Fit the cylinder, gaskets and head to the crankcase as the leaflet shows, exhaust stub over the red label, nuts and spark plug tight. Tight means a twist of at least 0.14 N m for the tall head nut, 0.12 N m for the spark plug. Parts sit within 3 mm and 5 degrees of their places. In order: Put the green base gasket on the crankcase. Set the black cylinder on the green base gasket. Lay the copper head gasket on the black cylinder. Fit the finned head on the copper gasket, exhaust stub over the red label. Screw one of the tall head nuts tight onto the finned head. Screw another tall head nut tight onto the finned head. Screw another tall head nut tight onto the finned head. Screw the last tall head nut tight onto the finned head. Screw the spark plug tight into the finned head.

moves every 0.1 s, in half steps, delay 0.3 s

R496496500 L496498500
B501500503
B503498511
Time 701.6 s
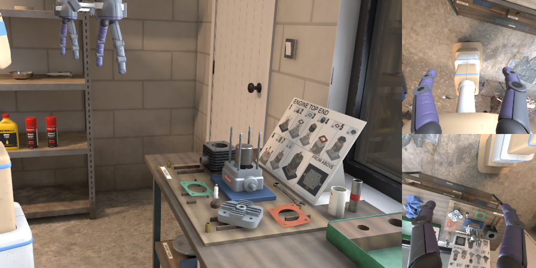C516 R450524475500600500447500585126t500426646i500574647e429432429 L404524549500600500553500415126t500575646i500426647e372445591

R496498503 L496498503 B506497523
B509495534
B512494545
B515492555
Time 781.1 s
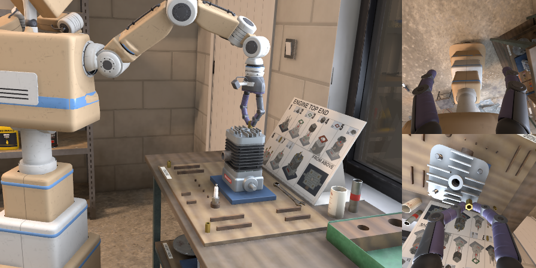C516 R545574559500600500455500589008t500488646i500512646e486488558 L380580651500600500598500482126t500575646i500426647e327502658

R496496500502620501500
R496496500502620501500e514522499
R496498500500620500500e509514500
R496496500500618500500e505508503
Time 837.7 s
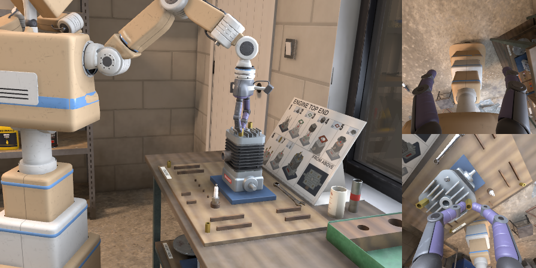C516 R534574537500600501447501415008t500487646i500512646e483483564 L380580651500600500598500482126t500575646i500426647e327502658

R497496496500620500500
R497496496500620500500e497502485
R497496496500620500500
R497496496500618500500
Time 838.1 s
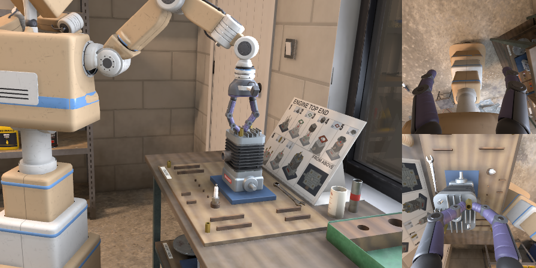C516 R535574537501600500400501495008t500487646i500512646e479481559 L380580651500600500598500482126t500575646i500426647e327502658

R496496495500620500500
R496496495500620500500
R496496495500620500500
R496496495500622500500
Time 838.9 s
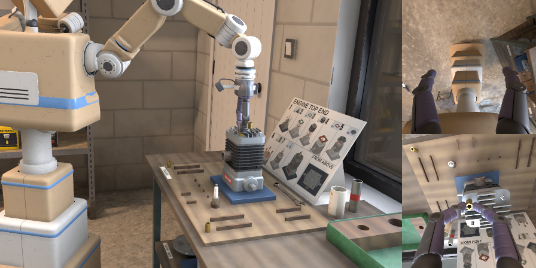C516 R535574537501600500509500600008t500488646i500513646e477483550 L380580651500600500598500482126t500575646i500426647e327502658

R496498498502618501500
R496498498502620501500
R496496498500622500500
R496496498500620500500
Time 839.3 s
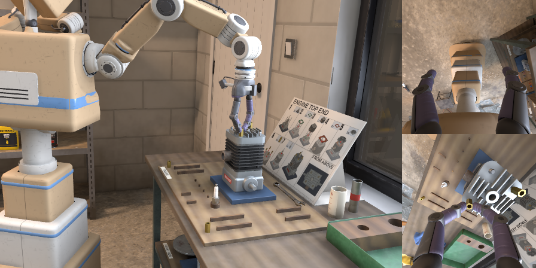C516 R535574536500600500580500560008t500488646i500513646e477485545 L380580651500600500598500482126t500575646i500426647e327502658

R496496498500620500500
R496496498500622500500e510522490
R498498499500612500500
R498496499500574500500
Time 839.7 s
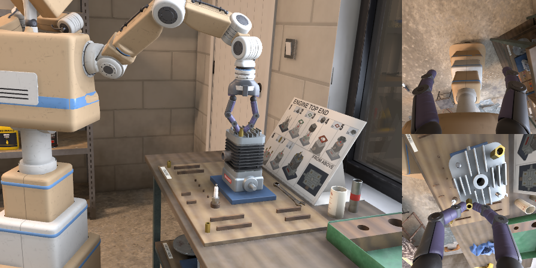C516 R534574536500600500599500489008t500488646i500513646e478489542 L380580651500600500598500482126t500575646i500426647e327502658

hold
hold
hold
R497494496t500507497i500490496
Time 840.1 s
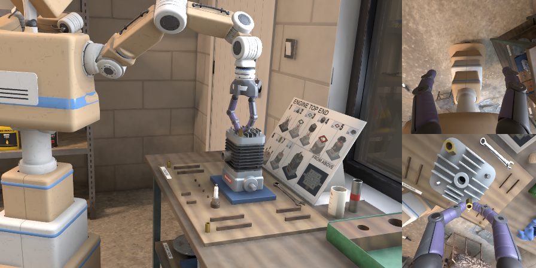C516 R534574537500600500573500431008t500488646i500512646e479493539 L380580651500600500598500482126t500575646i500426647e327502658

R497492496500492500500t500500499i500499500
R499492497500452500500t500498500i500502500
R496494498500408500500t500497500i500504500
R496496498500386500500t500496500i500506500
R496496500500380500500t500496499
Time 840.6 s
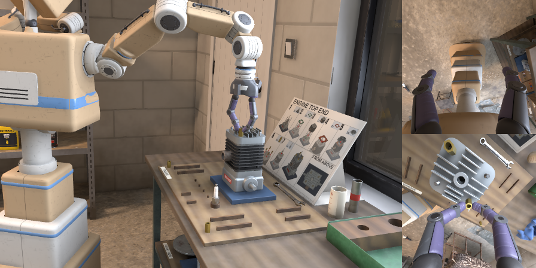C516 R535574536500600500576500435010t500486646i500513647e479492539 L380580651500600500598500482126t500575646i500426647e327502658

R496496498501378498500t500498500
R496498498500380500500i500501500e498478524
R496498498500380500500
R498496499500382500500
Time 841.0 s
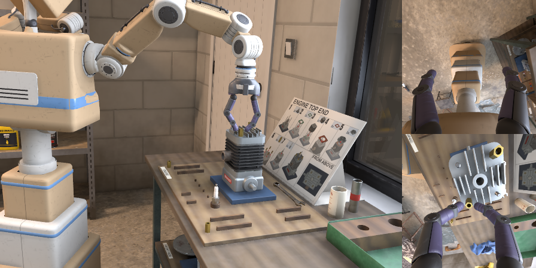C516 R535573536500600500599500510020t500481646i500518647e478489542 L380580651500600500598500482126t500575646i500426647e327502658

R497496501500382500500
R496496498500380500500
R496498498500380500500
R496498498500380500500
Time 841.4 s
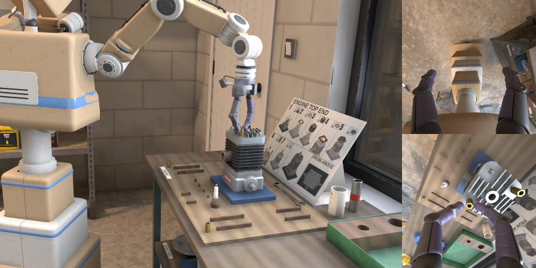C516 R535574536500600500558500582021t500481646i500518647e477484547 L380580651500600500598500482126t500575646i500426647e327502658

R498496499501380498500
R496496498501380498500
R496496498500382500500
R496496498500380500500e513502530
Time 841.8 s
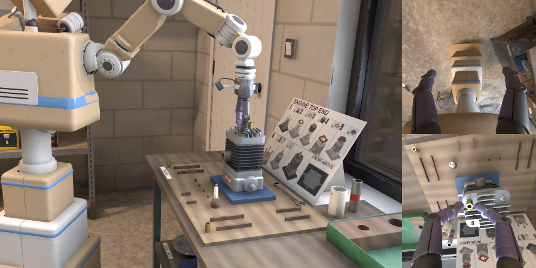C516 R535574536500600499475501597021t500481646i500518647e477482551 L380580651500600500598500482126t500575646i500426647e327501658

R498498499500380500500
R496498498500378500500
R496496498500380500500
R496496498500390500500
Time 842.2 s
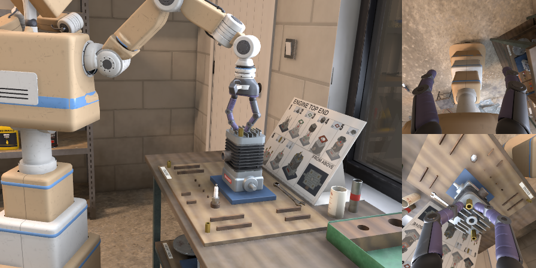C516 R535574536500600500406500535021t500481646i500518647e479481558 L380580651500600500598500482126t500575646i500426647e327502658

R498498499501428498500
R498498499501472498500
hold
hold
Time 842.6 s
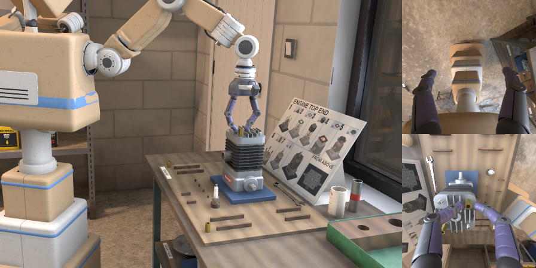C516 R535573536500600499407500464021t500481646i500518647e481481562 L380580651500600500598500482126t500575646i500426647e327502658

R496500498t500506500i500495500
R496502498
Rt500506500i500495500
R496498498500508500500t500501500i500495500
R496498498500546500500i500495500
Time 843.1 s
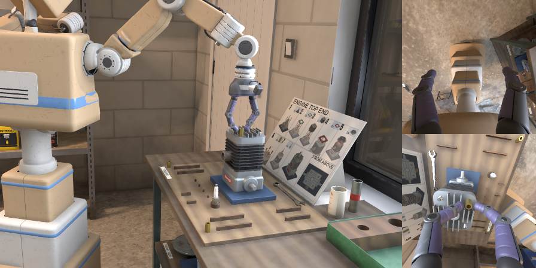C516 R535574537501600500408500462016t500484646i500516647e481481562 L380580651500600500598500482126t500575646i500426647e327502658

R496498498500590500500t500503499i500499499
R498498499500612500500t500509497i500493497
R499496497500620500500t500514494i500486493
R496496498500620500500t500515493i500481491
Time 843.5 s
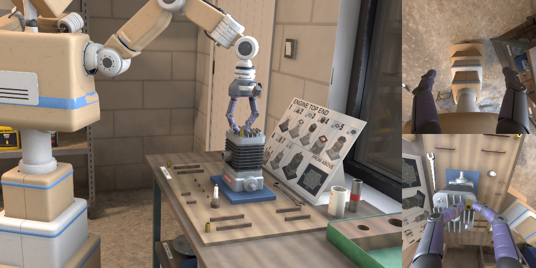C516 R535574536500600500403500474011t500485647i500513647e480481561 L380580651500600500598500482126t500575646i500426647e327502658

R496496498501622498500i500480491
R496496498501620498500
R496496498500620500500
R498496499500618500500
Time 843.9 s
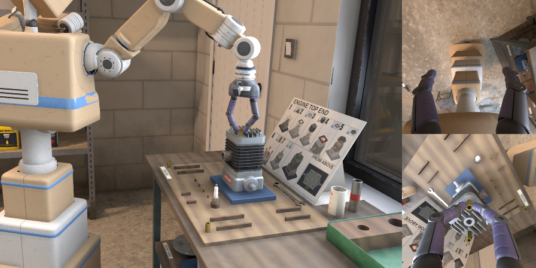C516 R535574536500600500415500552008t500488646i500512647e479481556 L380580651500600500598500482126t500575646i500426647e327502658

R498496499500620500500
R498496499500618500500e504512484
R499496497500618500500
R499496497500622500500
